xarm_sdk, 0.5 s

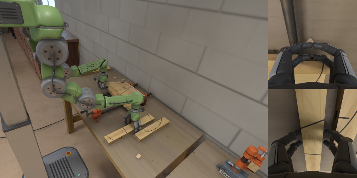R 484 -330 27, 0 0 -100, -1 -100 0, 68, tips 18 -42 147, 18 42 147, -18 42 147, -18 -41 147. L 525 161 64, 0 0 -100, 1 100 0, 0, tips 18 7 131, 18 -6 132, -18 -10 131, -18 9 131. Base. Camera -70 -861 807, 60 61 -52, 76 -64 13
right.set_servo_cartesian([484.2, -330.0, 27.4, -180.0, 0.2, -0.4])
right.set_gripper_position(460)
right.move_thumb(18.4, -42.4, 146.8)
right.move_index(18.4, 41.8, 146.9)
right.move_middle(-18.4, 41.5, 146.6)
right.move_ring(-18.4, -41.4, 146.8)
left.set_servo_cartesian([525.5, 160.6, 63.5, 180.0, -0.1, 179.6])
left.set_gripper_position(0)
left.move_thumb(18.4, 6.6, 131.4)
left.move_index(18.4, -6.2, 131.8)
left.move_middle(-18.4, -9.8, 130.9)
left.move_ring(-18.4, 9.1, 130.6)
base.move(0.0, 0.0, 0.0)

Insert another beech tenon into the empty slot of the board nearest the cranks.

right.set_servo_cartesian([484.5, -330.2, 27.2, -180.0, 0.2, -0.4])
right.set_gripper_position(394)
right.move_thumb(18.4, -37.1, 146.8)
right.move_index(18.4, 36.8, 146.9)
right.move_middle(-18.4, 36.4, 146.6)
right.move_ring(-18.4, -36.4, 146.8)
left.set_servo_cartesian([525.6, 160.8, 63.9, 179.9, 0.1, 179.6])
left.move_thumb(18.4, 3.8, 130.2)
left.move_index(18.4, -0.9, 129.0)
left.move_middle(-18.4, -4.4, 129.0)
left.move_ring(-18.4, 5.4, 128.7)
base.move(0.0, 0.1, 0.0)
